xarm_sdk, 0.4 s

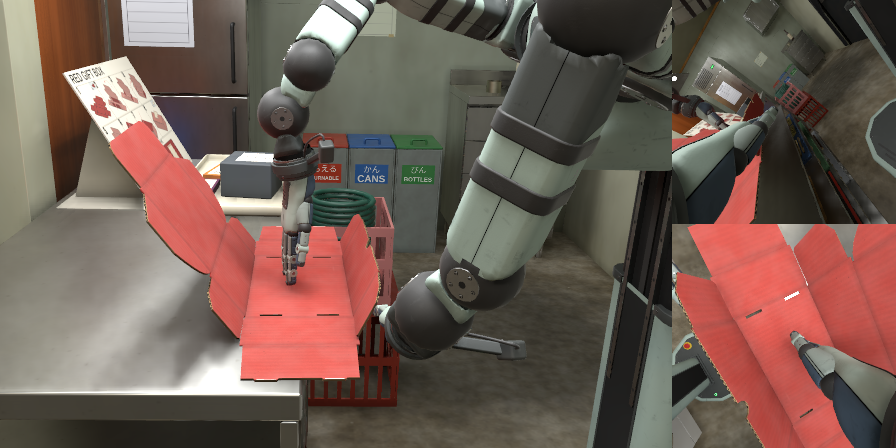R 398 -1 918, -75 -19 -64, 62 15 -77, 24, tips 46 87 62, 22 121 82, 4 127 88, -15 122 82. L 317 230 844, 2 -26 -96, -6 96 -26, 24, tips 47 -87 62, 23 -121 81, 4 -127 88, -15 -122 82. Base. Camera 426 907 1244, -3 -95 -31, -100 2 2
right.set_servo_cartesian([398.1, -1.1, 918.1, -129.5, 0.5, 103.8])
right.set_gripper_position(254)
right.move_thumb(46.1, 87.3, 62.3)
right.move_index(22.1, 120.5, 81.8)
right.move_middle(3.7, 127.3, 87.8)
right.move_ring(-14.9, 122.0, 81.7)
left.set_servo_cartesian([317.3, 229.7, 843.9, -164.7, 0.5, -176.4])
left.set_gripper_position(256)
left.move_thumb(47.0, -87.5, 62.1)
left.move_index(22.9, -121.3, 80.8)
left.move_middle(3.6, -127.4, 87.8)
left.move_ring(-15.1, -121.6, 81.7)
base.move(0.0, 0.0, 0.0)

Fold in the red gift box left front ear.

right.set_servo_cartesian([399.6, -1.9, 909.6, -127.1, 0.2, 104.0])
right.set_gripper_position(311)
right.move_thumb(46.5, 87.3, 62.8)
right.move_index(22.0, 120.4, 81.8)
right.move_middle(3.7, 138.1, 71.9)
right.move_ring(-14.9, 121.3, 81.9)
left.set_servo_cartesian([374.8, 217.4, 851.5, -164.8, 0.2, -176.4])
left.set_gripper_position(252)
left.move_thumb(47.0, -87.6, 62.1)
left.move_index(22.3, -121.7, 80.1)
left.move_middle(3.6, -128.9, 85.3)
left.move_ring(-15.2, -121.7, 81.6)
base.move(0.0, -0.1, 0.0)
